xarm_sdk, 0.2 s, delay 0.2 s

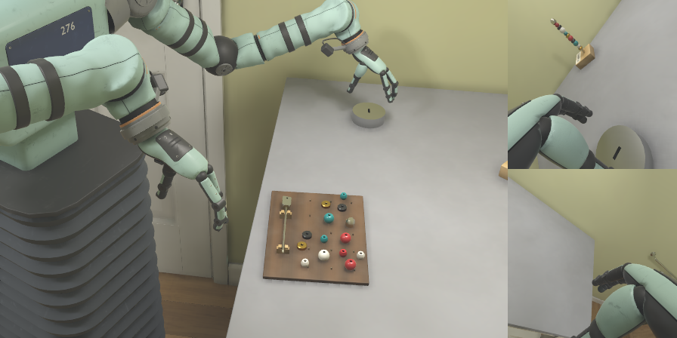R 483 -145 309, 0 0 -100, 100 0 0, 81, tips 13 -10 103, 18 89 104, 3 90 105. L 404 638 77, 0 0 -100, -99 -17 0, 81, tips 13 10 103, 18 -89 104, 3 -89 105. Base. Camera 923 -671 875, -44 67 -60, 84 55 0
right.set_servo_cartesian([482.7, -144.6, 308.5, -179.8, 0.0, 90.0])
right.set_gripper_position(850)
right.move_thumb(12.6, -10.3, 103.3)
right.move_index(17.8, 89.0, 104.3)
right.move_middle(3.4, 89.6, 105.3)
left.set_servo_cartesian([404.0, 637.9, 76.9, -179.9, 0.1, -80.5])
left.set_gripper_position(850)
left.move_thumb(12.7, 10.3, 103.3)
left.move_index(17.8, -89.0, 104.3)
left.move_middle(3.4, -89.5, 105.3)
base.move(0.0, 0.0, 0.0)

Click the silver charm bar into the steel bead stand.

right.set_servo_cartesian([482.7, -144.5, 308.5, -179.8, -0.1, 90.0])
left.set_servo_cartesian([402.9, 641.3, 43.4, -180.0, 0.0, -80.0])
